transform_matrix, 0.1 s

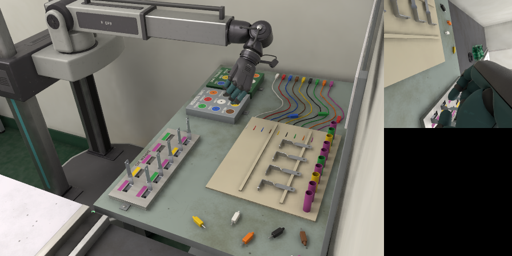R 744 -95 924, -51 -21 -83, 37 -93 1, 4, tips 18 31 104, 18 65 105, 6 36 86, -9 31 78, -18 32 70. Base. Camera 1115 -1003 1517, -41 71 -57, 89 45 -7
matrix: 0.774 0.368 -0.515 0.744 0.301 -0.930 -0.212 -0.095 -0.557 0.009 -0.831 0.924; gripper: 0.004; thumb: 0.018 0.031 0.104; index: 0.018 0.065 0.105; middle: 0.006 0.036 0.086; ring: -0.009 0.031 0.078; little: -0.018 0.032 0.070
base: 0.000 0.000 0.000

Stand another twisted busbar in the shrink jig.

matrix: 0.775 0.368 -0.515 0.745 0.301 -0.930 -0.212 -0.095 -0.556 0.009 -0.831 0.923; index: 0.018 0.064 0.105
base: 0.027 0.000 0.000
